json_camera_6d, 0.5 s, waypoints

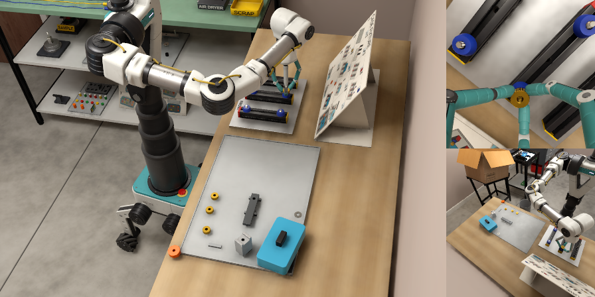R 227 -210 1974, 9 68 72, 6 -73 68, 18, tips 0 -15 198, 13 6 199, -11 12 199. Base. Camera 1375, -9 -68 -72
{"arm": {"position": [0.227, -0.210, 1.974], "rotation": [-0.994, 0.022, 0.107, 0.057, -0.730, 0.681], "gripper": 0.018, "thumb": [0.000, -0.015, 0.198], "index": [0.013, 0.006, 0.199], "middle": [-0.011, 0.012, 0.199]}, "base": [0.000, 0.000, 0.000]}

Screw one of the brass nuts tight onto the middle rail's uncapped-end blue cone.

{"arm": {"position": [0.227, -0.210, 1.974], "rotation": [-0.995, 0.067, 0.068, -0.002, -0.727, 0.687], "gripper": 0.021, "thumb": [0.001, 0.011, 0.188], "index": [-0.017, -0.010, 0.185], "middle": [0.018, -0.013, 0.183]}, "base": [0.000, 0.000, 0.000]}
